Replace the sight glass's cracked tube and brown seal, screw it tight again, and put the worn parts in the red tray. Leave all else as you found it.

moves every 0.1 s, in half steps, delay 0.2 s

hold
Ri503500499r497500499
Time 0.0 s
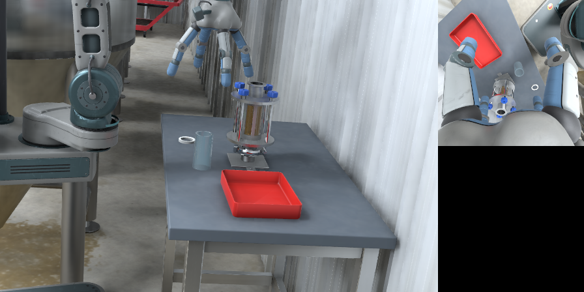C518 R504578618500600500465500594160t500407658i593500658m500593658r407500658e434529614

Ri511500495r489500495
Ri518500490r482500490
Ri521500487r479500487
hold
Ri512500491r488500491
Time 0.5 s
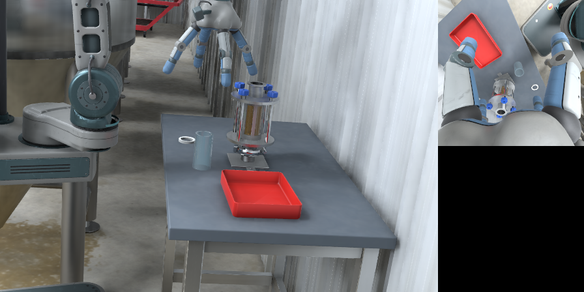C518 R504578618500600500465500594160t500407658i609500649m500593658r391500649e434529614

Ri509500493r491500493
Ri507500494r493500494
hold
hold
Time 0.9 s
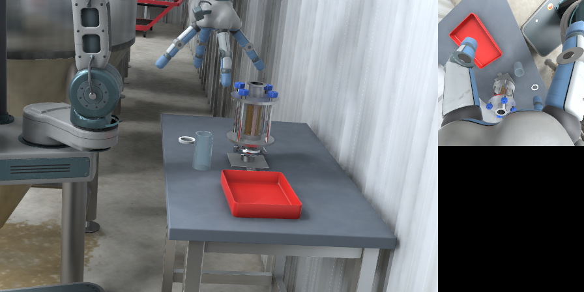C518 R504578618500600500465500594160t500407658i623500639m500593658r377500639e434529614

Re498494500
R500502500e498488498
Re496480499
Re496476499
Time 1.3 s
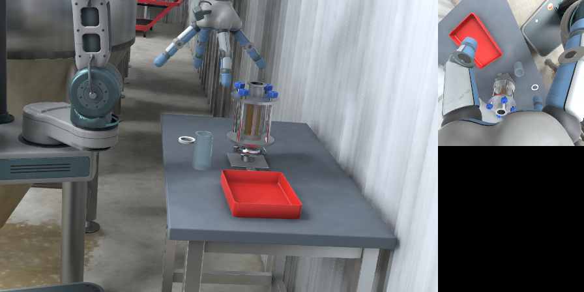C518 R504578618500600500465500594160t500407658i624500638m500593658r376500638e433527614

Re496470499
Re496466497
Re496462497
Re496460497
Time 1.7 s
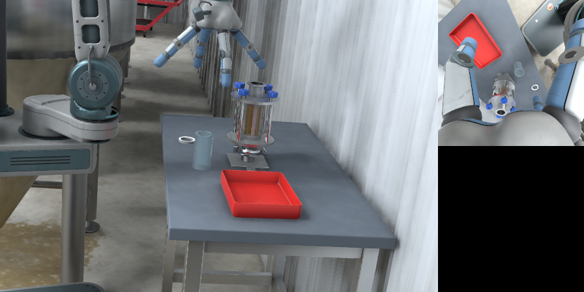C518 R504578618500600500465500594160t500407658i624500638m500593658r376500638e432521614

Re496458499
Re498456498
Re500456498
Re502456498
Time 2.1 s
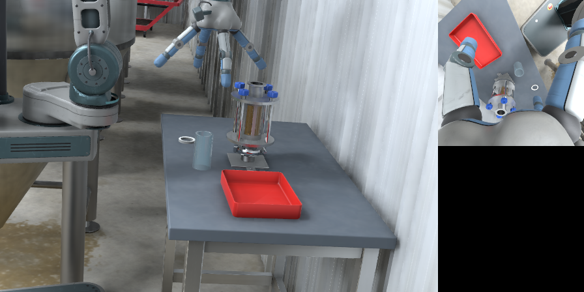C518 R504578618500600500465500594160t500407658i624500638m500593658r376500638e432513613

Re502456498
Re504456499
Re504460499
Re504466499
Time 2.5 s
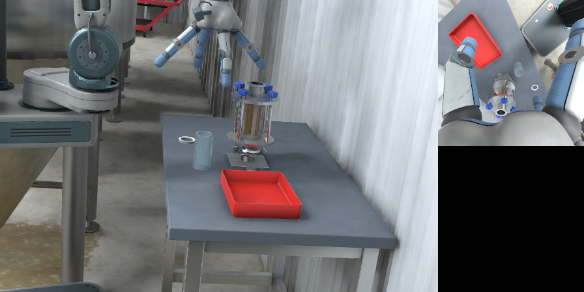C518 R504578618500600500465500594160t500407658i624500638m500593658r376500638e433504613

R500498500e504472499
Re504476499
hold
R500498500e502488500
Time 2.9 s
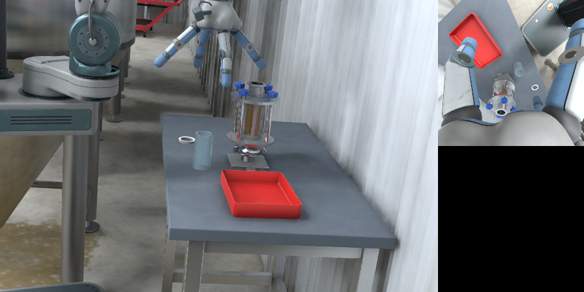C518 R504578618500600500465500594160t500407658i624500638m500593658r376500638e434497613

hold
hold
hold
hold
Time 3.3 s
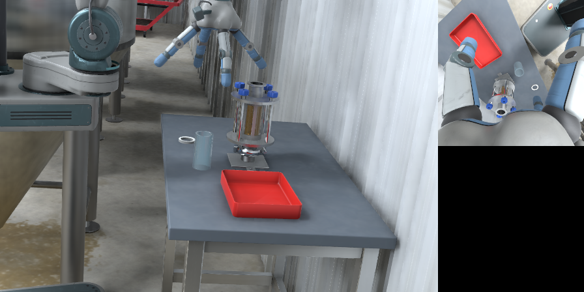C518 R504578618500600500465500594160t500407658i624500638m500593658r376500638e434496613

R506498515500510500500t500504500m500496500
R512498533500520500500t500512500m500488500
R519500552500528500500t500512500
R524500559500536500500t500511499m500489499
R525498565500540500500t500511500m500490500
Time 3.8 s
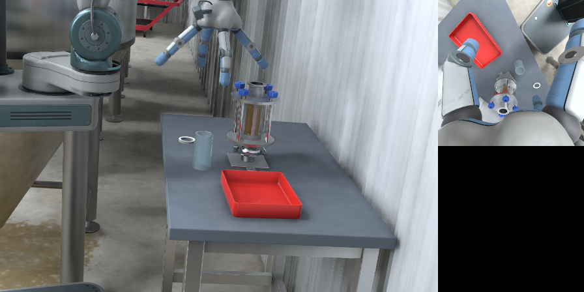C518 R505578622500600500474500596151t500415658i624500638m500585658r376500638e436496615

R525498565502540500500t500512500m500489500
R525500565502538500500t500512500m500488500
R527500565500538500500t500511500m500489500
R527500567500540500500t500512500m500489500
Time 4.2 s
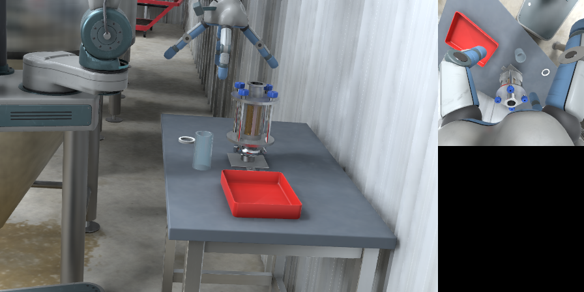C518 R510578635500600500502500600123t500430658i624500638m500573658r376500638e443496621

R525500567500540500500t500512500m500489500
R523500566500540500500t500512500m500489500
R525502565502540500500t500512500m500488500
R525504565502540500500t500512500m500488500
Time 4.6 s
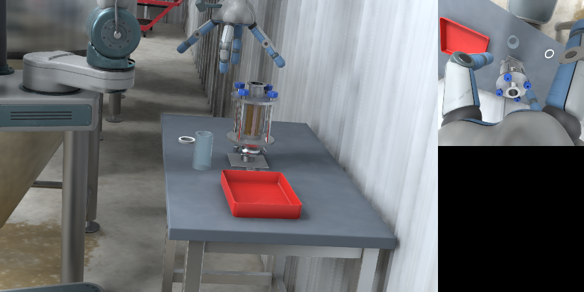C518 R516578649500600500530500595095t500445658i624500638m500559658r376500638e451496628

R524504563500538500500t500512500m500488500
R521506554500532500500t500513500m500487500
R516510542500526498500t500512500m500487500
R509508523502516498500t500506500m500487500
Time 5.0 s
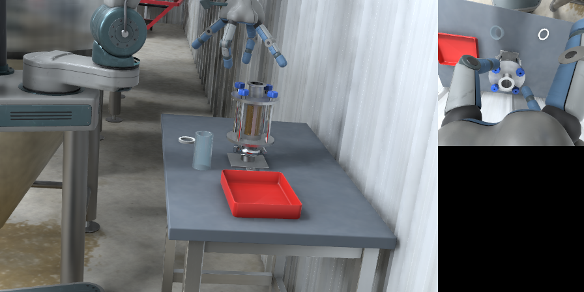C518 R521579663499600500556500583065t500461658i624500638m500545658r376500638e458496636

Rt500504498i499500501m500493498r501500501
R500498500500500500500t500515494i495500504m500478491r505500504
Rt500505499i499500501m500492498r501500501
R500500500t500509497i496500504m500484494r504500504
